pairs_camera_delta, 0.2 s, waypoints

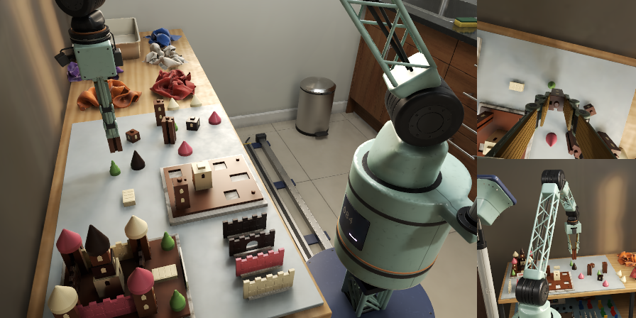R -350 -92 991, -2 80 60, -36 -57 74, 32. Base. Camera 1454, 0 -80 -60

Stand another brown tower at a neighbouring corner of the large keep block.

position x=+51 y=+10 z=-14 rotation rx=-0.5 ry=+1.8 rz=+0.1 grip=-3
